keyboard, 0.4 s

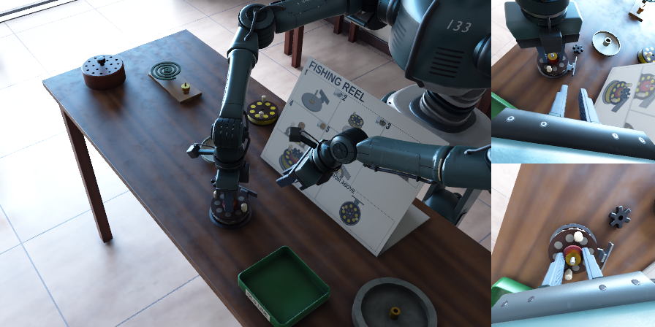R -34 900 816, 0 100 0, 10 0 100, 34. L 95 827 819, -54 77 33, 52 0 85, 22. Base. Camera 949, 0 69 72, 100 0 0

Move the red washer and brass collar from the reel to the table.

R> d1 r32 w2 q1 x34
